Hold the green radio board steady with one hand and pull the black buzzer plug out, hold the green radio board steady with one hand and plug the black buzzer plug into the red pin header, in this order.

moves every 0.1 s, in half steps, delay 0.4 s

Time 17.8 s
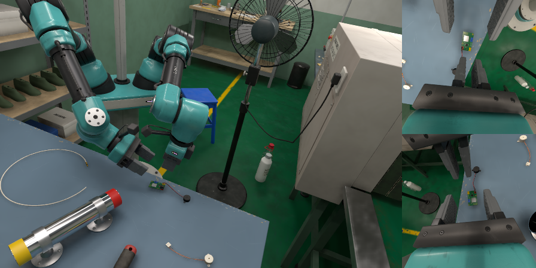C533 R479633402586550488485500401056 L494632402475597504517500599015

hold
hold
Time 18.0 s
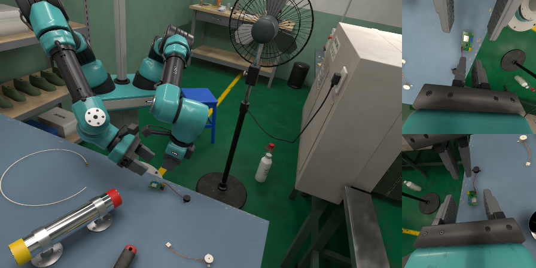C533 R479633402586550488485500401056 L494632402475597504517500599015

hold
hold
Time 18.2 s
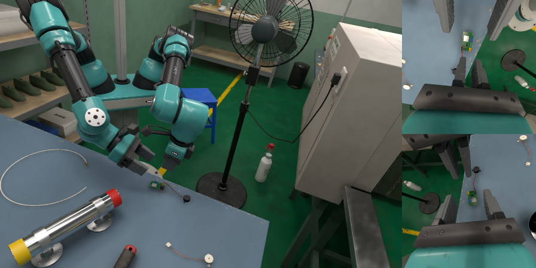C533 R479633402586550488485500401056 L494632402475597504517500599015

done
